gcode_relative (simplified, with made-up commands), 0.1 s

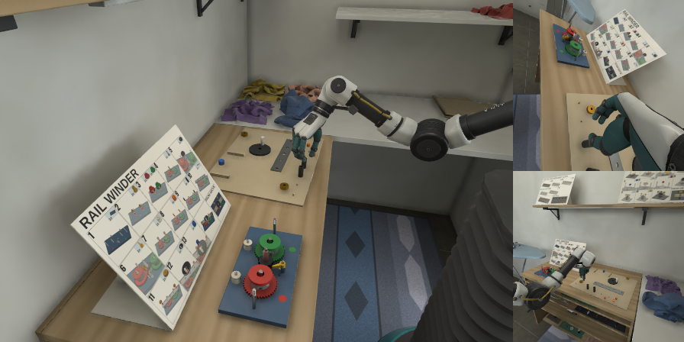R 610 -240 112, 0 0 -100, 61 80 0, 25, tips 15 27 124, 24 66 125, 6 67 125, -10 40 67, -21 40 59. Base. Camera 477 686 642, 26 -80 -54, -95 -32 0

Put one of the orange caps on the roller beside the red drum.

G91 G1 X-0.3 Y-10.9 Z-1.9 A0.0 B0.1 C-2.0 S24.6
